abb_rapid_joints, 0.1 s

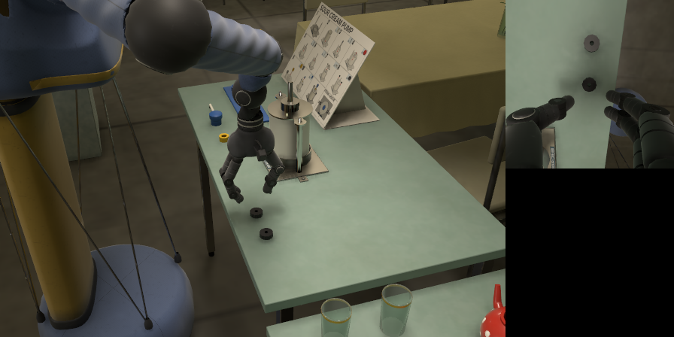R joints 96 67 -127 131 -64 -18 -39, 469 -393 70, 0 0 -100, -99 -13 0, 53, tips 0 -38 177, 15 37 178, -15 37 178. Torso joints 786. Base. Camera 335 -1521 876, 10 83 -55, 99 -14 -3
MoveAbsJ [96.2,67.5,-127.0,131.4,-64.3,-18.1,-38.6], vmax, fine, tool0;
g_MoveTo 53.2;
Set_thumb [0.0,-38.4,176.6];
Set_index [15.2,37.3,178.2];
Set_middle [-15.2,37.2,177.8];
Set_torso [785.6];
Set_base [0.0,0.0,0.0];

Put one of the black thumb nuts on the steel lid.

MoveAbsJ [92.8,68.3,-124.7,130.7,-64.0,-19.7,-40.1], vmax, fine, tool0;
g_MoveTo 53.4;
Set_thumb [0.0,-38.0,176.6];
Set_index [15.2,36.6,178.1];
Set_middle [-15.2,37.7,178.2];
